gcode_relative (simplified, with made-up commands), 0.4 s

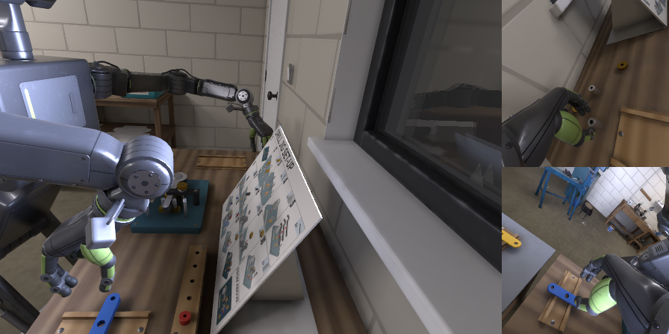R 440 -340 125, -1 0 -100, -97 -26 1, 37, tips 15 21 125, 24 73 125, 7 73 125, -10 40 66, -21 39 59. L 562 440 61, -1 0 -100, -87 50 1, 30, tips 15 -24 125, 24 -69 126, 6 -70 126, -10 -40 66, -22 -39 60. Base. Camera 730 -585 478, -17 89 -43, 98 21 6

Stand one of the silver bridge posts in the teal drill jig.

T1 G91 G1 X0.0 Y0.0 Z0.0 A0.0 B0.0 C0.0 S37.1
T2 G91 G1 X-0.2 Y1.1 Z-20.0 A0.0 B0.0 C0.0 S30.6
